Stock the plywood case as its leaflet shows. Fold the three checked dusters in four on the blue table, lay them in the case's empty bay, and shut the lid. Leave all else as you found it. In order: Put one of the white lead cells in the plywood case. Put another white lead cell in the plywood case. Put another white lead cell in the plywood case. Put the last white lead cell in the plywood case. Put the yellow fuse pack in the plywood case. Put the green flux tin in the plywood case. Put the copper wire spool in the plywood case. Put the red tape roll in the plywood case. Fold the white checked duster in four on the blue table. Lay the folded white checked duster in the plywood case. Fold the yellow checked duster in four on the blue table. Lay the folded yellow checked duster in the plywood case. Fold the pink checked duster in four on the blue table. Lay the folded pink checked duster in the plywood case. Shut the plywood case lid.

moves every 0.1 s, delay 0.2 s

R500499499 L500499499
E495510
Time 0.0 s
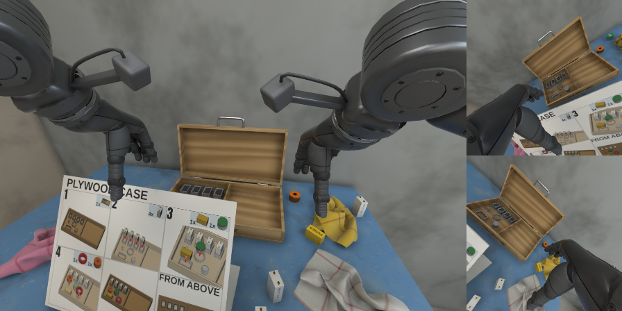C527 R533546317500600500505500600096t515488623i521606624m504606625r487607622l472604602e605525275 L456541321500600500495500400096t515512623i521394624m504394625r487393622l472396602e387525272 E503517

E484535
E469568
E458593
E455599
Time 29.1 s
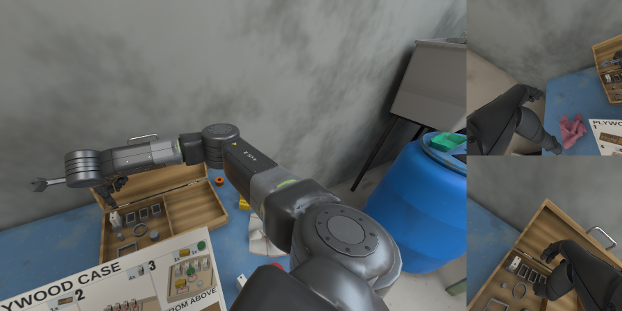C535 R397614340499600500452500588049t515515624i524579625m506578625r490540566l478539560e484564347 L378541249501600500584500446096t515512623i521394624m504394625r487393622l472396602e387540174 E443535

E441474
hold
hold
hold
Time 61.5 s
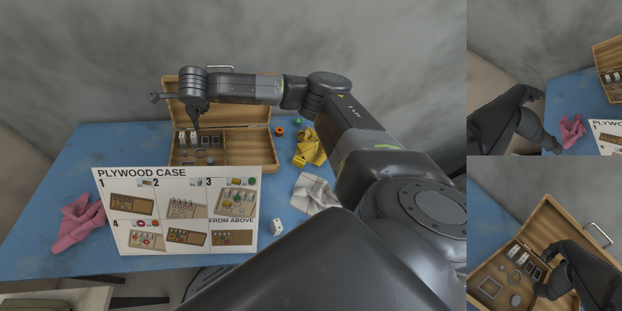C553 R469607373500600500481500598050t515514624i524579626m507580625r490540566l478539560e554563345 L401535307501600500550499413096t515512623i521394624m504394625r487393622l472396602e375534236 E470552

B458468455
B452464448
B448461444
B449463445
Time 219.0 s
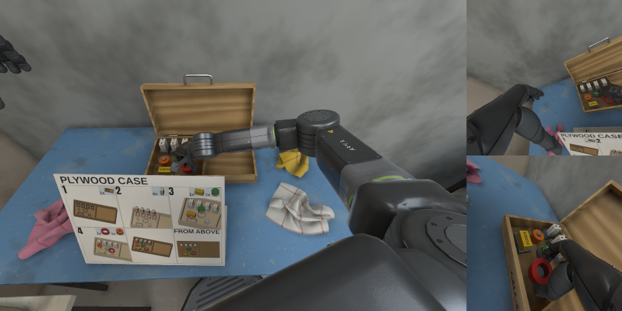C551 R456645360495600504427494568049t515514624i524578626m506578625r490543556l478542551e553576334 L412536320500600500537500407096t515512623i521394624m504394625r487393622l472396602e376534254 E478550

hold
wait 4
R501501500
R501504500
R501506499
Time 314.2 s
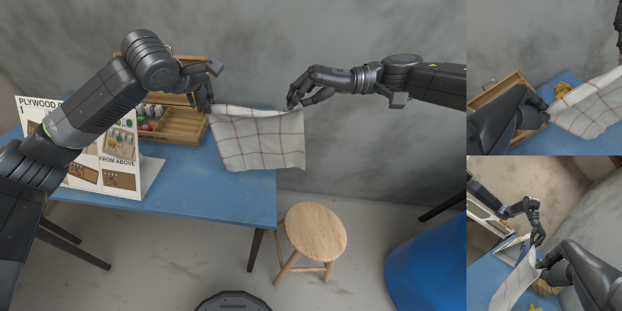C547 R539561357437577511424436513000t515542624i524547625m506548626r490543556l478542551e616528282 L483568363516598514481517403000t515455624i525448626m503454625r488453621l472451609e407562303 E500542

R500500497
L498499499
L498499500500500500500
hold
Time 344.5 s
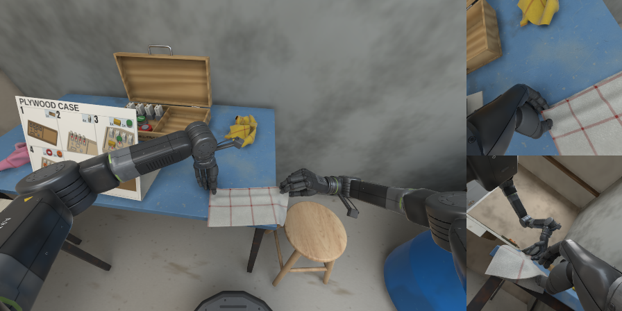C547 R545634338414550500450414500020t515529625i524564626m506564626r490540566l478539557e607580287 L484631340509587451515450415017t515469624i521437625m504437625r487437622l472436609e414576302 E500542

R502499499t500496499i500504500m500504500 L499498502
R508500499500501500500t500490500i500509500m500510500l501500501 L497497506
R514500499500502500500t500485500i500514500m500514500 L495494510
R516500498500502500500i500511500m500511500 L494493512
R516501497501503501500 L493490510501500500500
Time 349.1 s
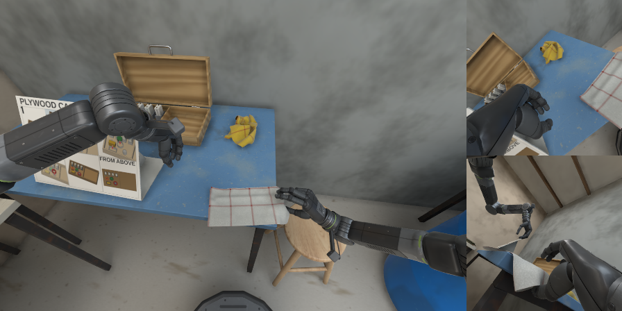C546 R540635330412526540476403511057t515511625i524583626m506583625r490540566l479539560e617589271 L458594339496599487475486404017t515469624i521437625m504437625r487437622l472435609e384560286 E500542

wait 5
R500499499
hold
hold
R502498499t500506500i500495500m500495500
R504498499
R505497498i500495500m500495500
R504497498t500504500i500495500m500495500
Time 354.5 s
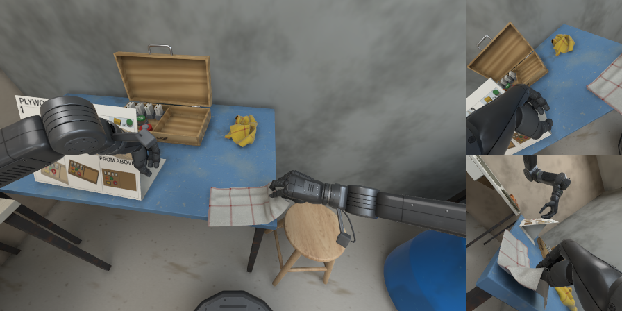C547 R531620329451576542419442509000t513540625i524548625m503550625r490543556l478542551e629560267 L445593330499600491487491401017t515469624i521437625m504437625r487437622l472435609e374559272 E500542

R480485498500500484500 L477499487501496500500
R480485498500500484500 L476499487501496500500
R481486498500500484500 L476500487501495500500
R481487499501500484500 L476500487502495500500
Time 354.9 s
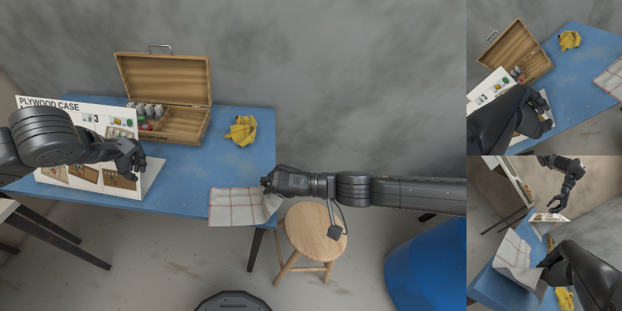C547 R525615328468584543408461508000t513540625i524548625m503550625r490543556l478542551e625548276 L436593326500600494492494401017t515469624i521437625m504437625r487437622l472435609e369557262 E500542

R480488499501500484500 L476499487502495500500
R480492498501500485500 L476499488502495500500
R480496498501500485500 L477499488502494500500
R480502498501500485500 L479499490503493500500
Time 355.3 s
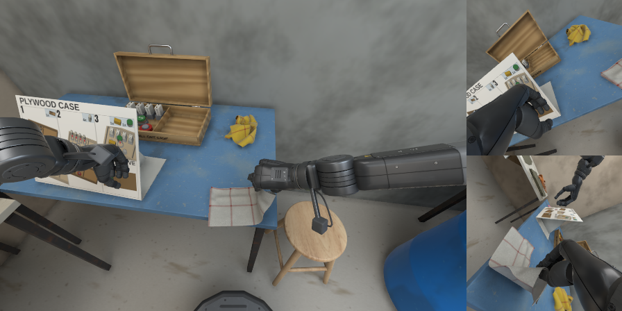C547 R518610328487589544402482508000t513540625i524548625m503550625r490543556l478542551e613532287 L427593321500600496499496400017t515469624i521437625m504437625r487437622l472435609e365554249 E500542

R480506499500500485500 L482499492503493500500
R480510499500500485500 L487499494
R480513499501500484500e448490520 L491499495
R481516499501500484500e451500519 L494499497
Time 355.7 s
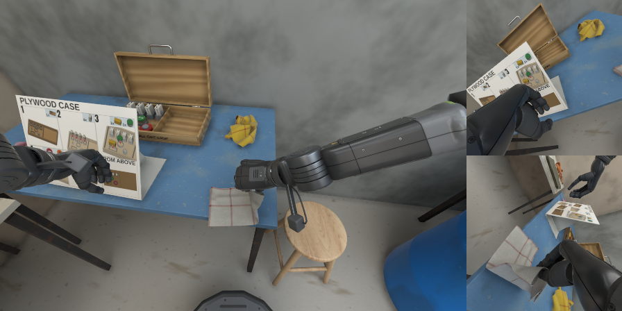C546 R510610328505589544400502508000t513540625i524548625m503550625r490543556l478542551e595521297 L418593317501600500508500400017t515469624i521437625m504437625r487437622l472435609e363550238 E500542

R482516498501500485500e453504516 L496499498
R487511498501500489500e467505511
Re484504505
R500500500
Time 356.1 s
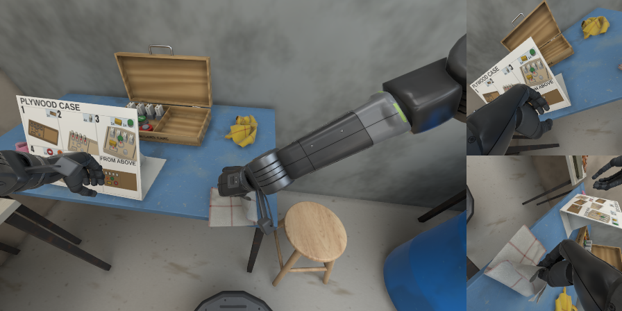C546 R503617328525586545403524508000t513540625i524548625m503550625r490543556l478542551e575519304 L415593316501600500509500400017t515469624i521437625m504437625r487437622l472435609e363549233 E500542

hold
hold
hold
hold
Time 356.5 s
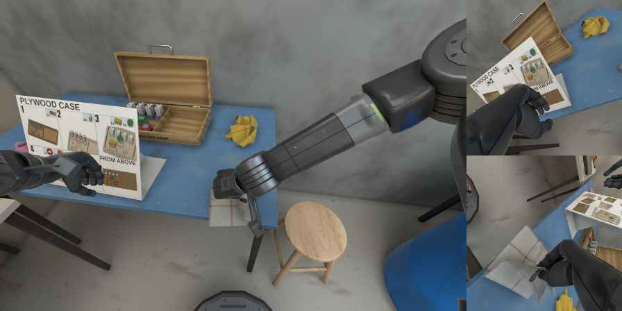C546 R502618327529584545404528508000t513540625i524548625m503550625r490543556l478542551e571519306 L415593316501600500509500400017t515469624i521437625m504437625r487437622l472435609e363549233 E500542

hold
hold
L502499500
R502499501 L503499500
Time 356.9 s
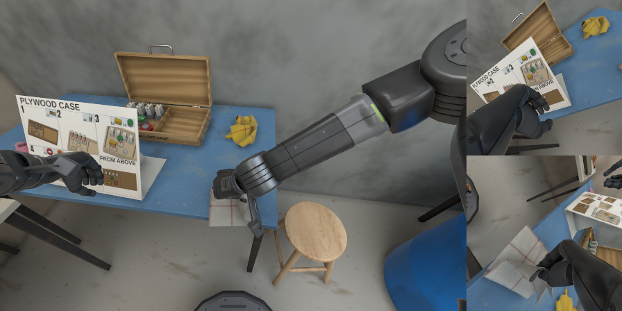C546 R502618327529584545404528508000t513540625i524548625m503550625r490543556l478542551e572520306 L415593316501600500509500400017t515469624i521437625m504437625r487437622l472435609e363549233 E500542

hold
hold
hold
hold
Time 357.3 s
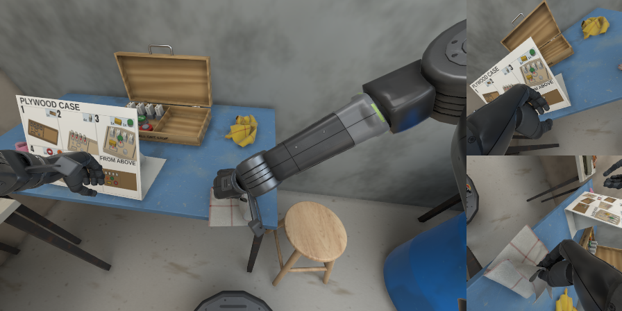C546 R502618328529584545404528508000t513540625i524548625m503550625r490543556l478542551e572519306 L415593316501600500509500400017t515469624i521437625m504437625r487437622l472435609e363549234 E500542

hold
hold
R495499499500500496500e488500502
R490499499500500492500e481504505
R486499498500500490500e476506506
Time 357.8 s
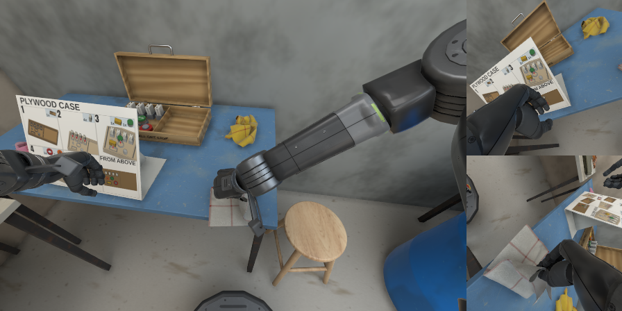C546 R502618328529584545404528508000t513540625i524548625m503550625r490543556l478542551e572519306 L415593316501600500509500400017t515469624i521437625m504437625r487437622l472435609e363549234 E500542

R487499499501500490500e477508506
R488502499501500490500e477510506
R489505499501500490500e474510505
R490508499500500491500e474510504
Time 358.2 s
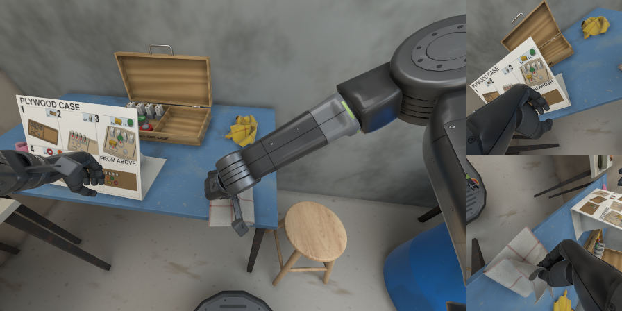C546 R497618327540579546409541508000t513540625i524548625m503550625r490543556l478542551e564522308 L415593316501600500509500400017t515469624i521437625m504437625r487437622l472435609e363549234 E500542

R489509499500500491500e474513504
R490509500501500491500e477514504
R491510499501500492500e479515503
R495506499500500495500
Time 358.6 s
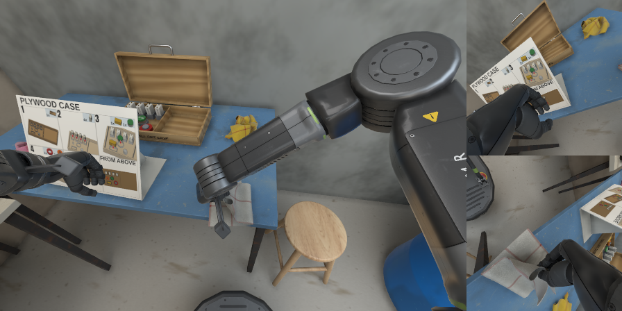C546 R493621327550573546415552508000t513540625i524548625m503550625r490543556l478542551e554526309 L416593316501600500509500400017t515469624i521437625m504437625r487437622l472435609e363549234 E500542

hold
hold
hold
hold
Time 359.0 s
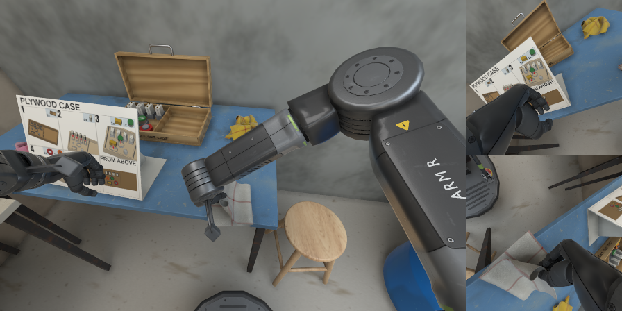C546 R491623327555570546419558508000t513540625i524548625m503550625r490543556l478542551e549530310 L416593316501600500509500400017t515469624i521437625m504437625r487437622l472435609e363549234 E500542

hold
hold
hold
hold
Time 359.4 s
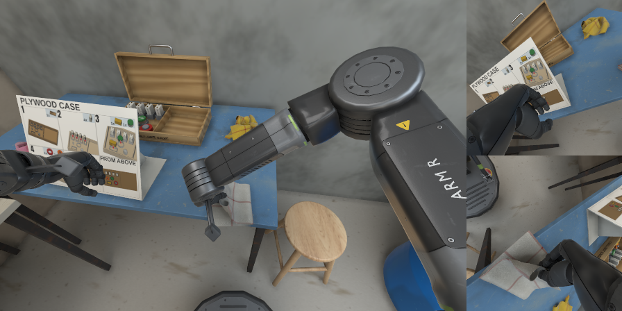C546 R491623327555570546419558508000t513540625i524548625m503550625r490543556l478542551e549530310 L416593316501600500509500400017t515469624i521437625m504437625r487437622l472435609e363549234 E500542

R499504499501500498500e495506501
R496508499501500497500e491513502
R494511498500499496500e487517502
R494510499500499495500e489517502
R496510499500500495500e490519502
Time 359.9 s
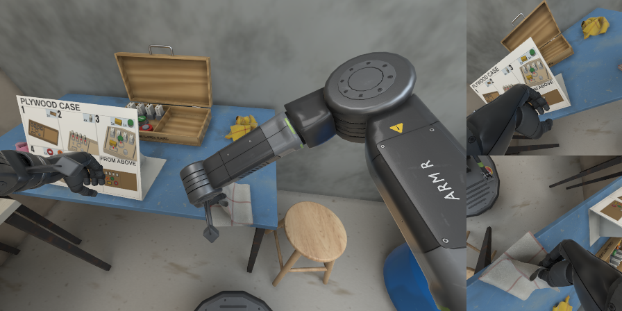C546 R491625327556569546420559509000t513540625i524548625m503550625r490543556l478542551e547533311 L416593316501600500509500400017t515469624i521437625m504437625r487437622l472435609e363549234 E500542

R496510499500500496500e489518501
R496510499501500496500e489516500
R497510499501500496500e490516500
R498506499e494512500
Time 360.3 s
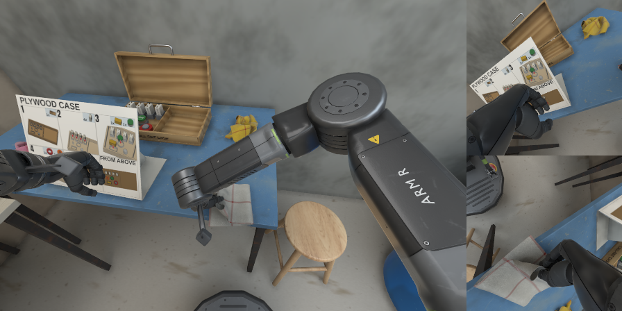C547 R489629327560565546424564508000t513540625i524548625m503550625r490543556l478542551e543539311 L416593316501600500509500400017t515469624i521437625m504437625r487437622l472435609e363549234 E500542

hold
hold
hold
hold
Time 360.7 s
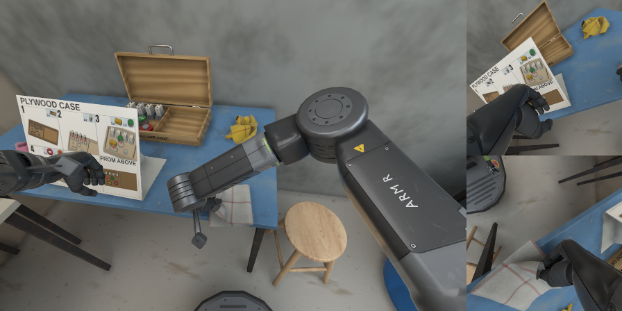C546 R487632327562563547426567509000t513540625i524548625m503550625r490543556l478542551e541544311 L416593316501600500509500400017t515469624i521437625m504437625r487437622l472435609e363549234 E500542

hold
hold
R500496500t504523491i496490496m502491495r500500501
R499493500t503511495i499499499m503498497r500499504l501498502e503503501
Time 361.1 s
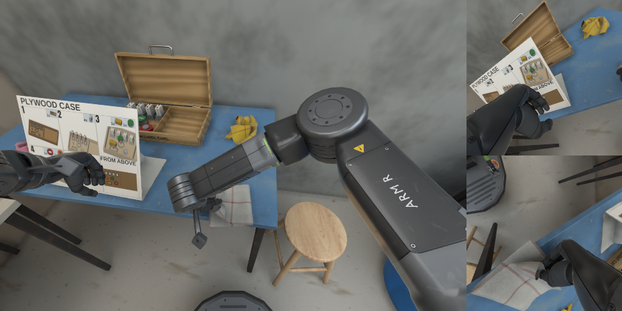C546 R488632327562563547426567509000t513540625i524548625m503550625r490543556l478542551e541544311 L416593316501600500509500400017t515469624i521437625m504437625r487437622l472435609e363549234 E500542

R499493500t502496499i500509500m503508499r500498508l501498506
R501497499t502491500i501512500m503511500r500499505l500499505
Rt501490500i500512499m502510500l500499503
Ri500508500r500500502l500500502
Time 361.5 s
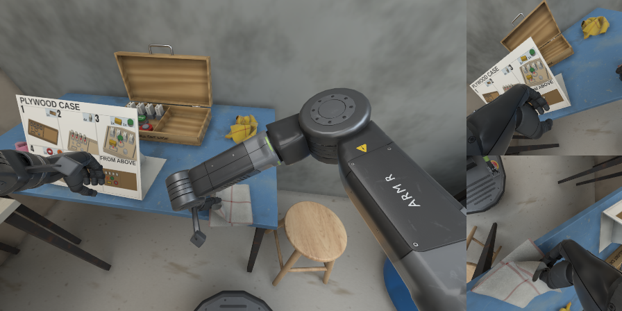C547 R487630327562563547426567509000t514539624i524553626m505555624r490541562l479539555e542544312 L416593316501600500509500400017t515469624i521437625m504437625r487437622l472435609e363549234 E500542

Rt500498500i499502500m500501500 L501499499
Rr500500502l500500502
Rr500500502
Rt500501500r500499501
R498499498r500499501l501500501
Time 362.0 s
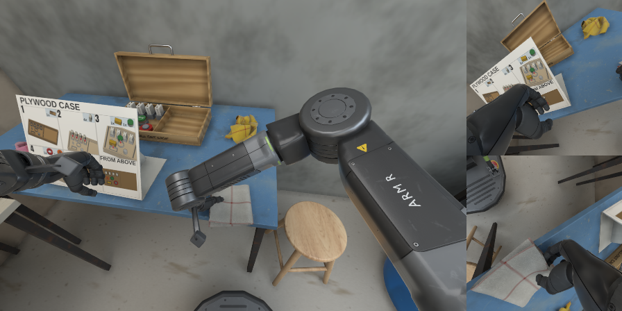C546 R487630327562563547426567509016t515531624i523562625m506562625r490541565l478539559e542544311 L416593316501600500509500400017t515469624i521437625m504437625r487437622l472435609e363549234 E500542

R492499495500500502500e498511500
R487499493500500503500e501520501
R486499493500500504500e502524501
R487498493500500504500e501522500
R487496492500500504500e500520499
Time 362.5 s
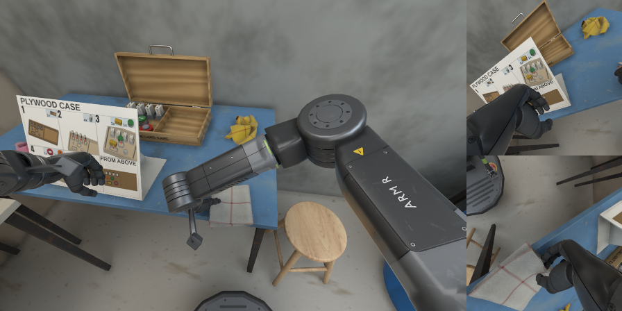C546 R484630326561564547425565509015t515532624i523562625m506562625r490540566l479539560e542548312 L416593316501600500509500400017t515469624i521437625m504437625r487437622l472435609e363549234 E500542

R488494490500500506500e505519500
R490491489499500510500e510521500
R493488489499500513500e519520501
R496486489500500516500e525521500
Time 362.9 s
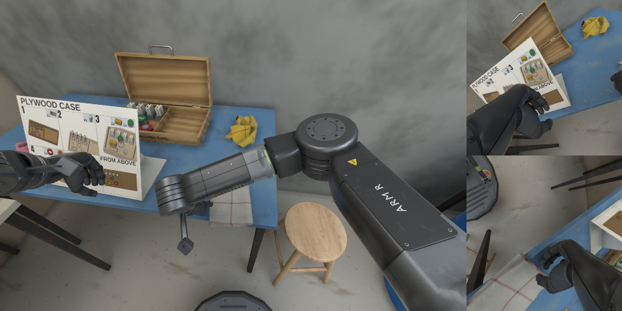C546 R478629322557568546421560509015t515532624i523562625m506562625r490540566l479539560e543556312 L416593316501600500509500400017t515469624i521437625m504437625r487437622l472435609e363549234 E500542

R499487489501502517500e527520499
R503487491501505517500
R506489492502507516500
R508490493503507516500
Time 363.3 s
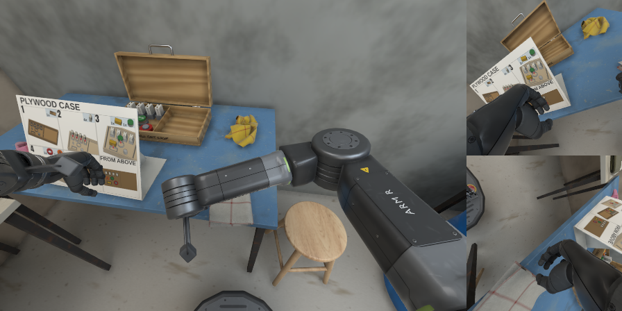C546 R476625318542578546410543509015t515532624i523562625m506562625r490540566l479539560e552564312 L416593316501600500508500400017t515469624i521437625m504437625r487437622l472435609e363549234 E500542

R510491493503507516500
R511492494502508516500
R511492494502508516500
R510492494502508516500
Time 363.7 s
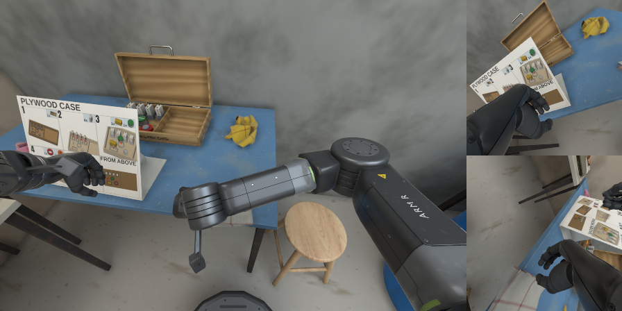C546 R478621315528585545404522519015t515532624i523562625m506562625r490540566l479539560e563569311 L416594316501600500509500400017t515469624i521437625m504437625r487437622l472435609e363549234 E500542

R510492493503508516500
R510493494503508515500
R511493493502508515500
R511492494502508515500e520515489
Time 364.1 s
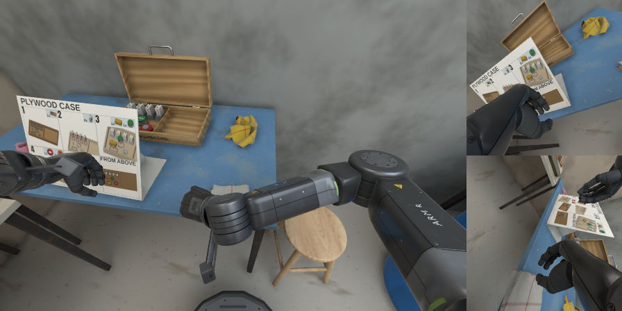C546 R481618313514588545405499530015t515532624i523562625m506562625r490540566l479539560e573575308 L415593316501600500509500400017t515469624i521437625m504437625r487437622l472435609e363549234 E500542

R510492493503508516500e520516488
R510493494503508516500
R508495495502506513500
R505497497
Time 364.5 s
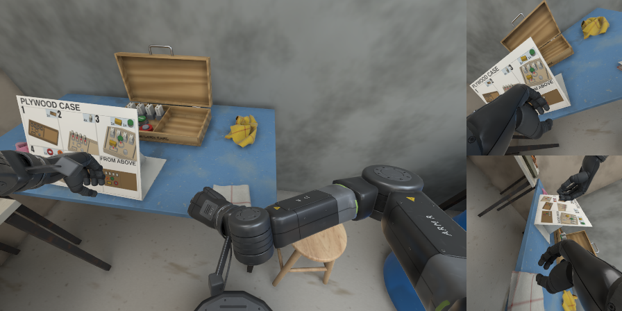C546 R484615311500588548411478540015t515532624i523562625m506562625r490540566l479539560e581581303 L415593316501600500509500400017t515469624i521437625m504437625r487437622l472435609e363549234 E500542

hold
R501499500
hold
hold
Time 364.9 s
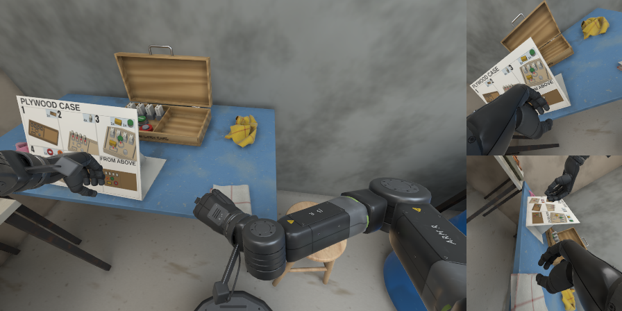C546 R485614309492587549416468544015t515532624i523562625m506562625r490540566l479539560e585585300 L415593316501600500509500400017t515469624i521437625m504437625r487437622l472435609e363549234 E500542

hold
R507505498501504506500t500494500i500506500m500506500
R512510495502507513500t500488500i500512500m500512500
R517514492502508517500t500484500i500516500m500516500
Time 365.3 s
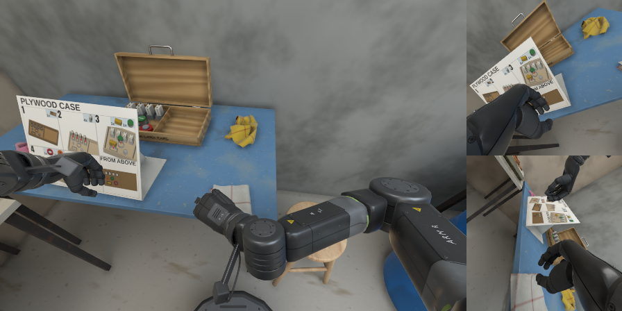C546 R486614309492587549416468544015t515532624i523562625m506562625r490540566l479539560e585585300 L415593316501600500509500400017t515469624i521437625m504437625r487437622l472435609e363549234 E500542

R517512492503508517500t500482500i500517500m500517500
R516512492503509516500e523524468
R515513493503509516500
R516514493503508516500
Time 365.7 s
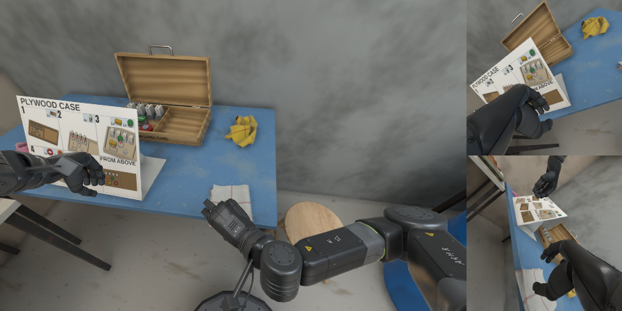C546 R491619307480582554431449551054t515513624i523582625m506582625r490540566l479539560e594595289 L415593316501600500508500400017t515469624i521437625m504437625r487437622l472435609e363549234 E500542

R517517493503508516500
R519522493503508516500
R520527493502508515500e515511466
R517526497502506512500
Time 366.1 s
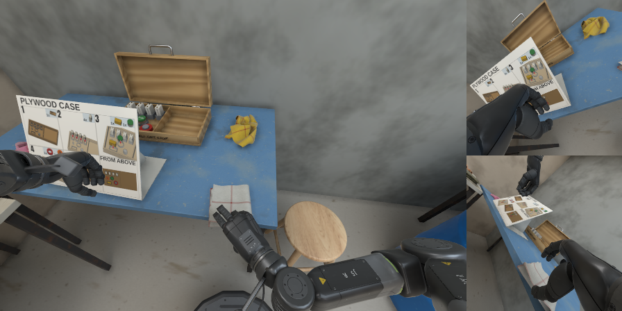C546 R497624304469574560450434556061t515508624i523585625m506585625r490540566l479539560e602603275 L415593316501600500509500400017t515469624i521437625m504437625r487437622l472435609e363549234 E500542

R512519504502504509500
R507511515501503505500
R504504522
R502501525
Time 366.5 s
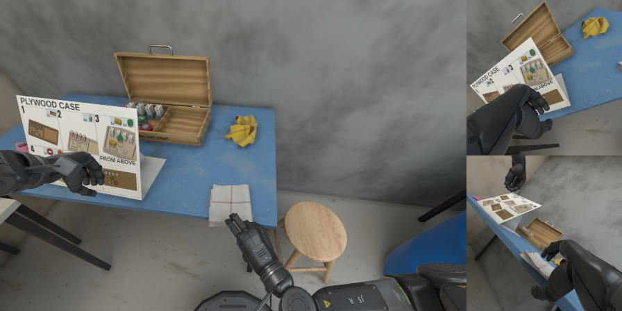C546 R502633304463567564465426558061t515508624i523585625m506585625r490540566l479539560e607606264 L415593316501600500509500400017t515469624i521437625m504437625r487437622l472435609e363549234 E500542

R501501524
R501505517e498496509
R501507509
R501511502
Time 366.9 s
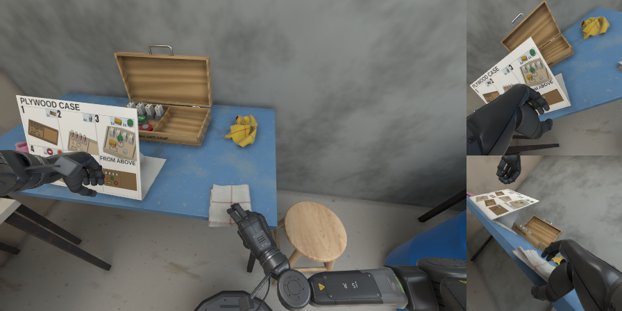C546 R503635313463567564466426558061t515508624i523585625m506585625r490540566l479539560e607605266 L415593316501600500509500400017t515469624i521437625m504437625r487437622l472435609e363549234 E500542

R500511500
R501508498
R501504496
R502502494
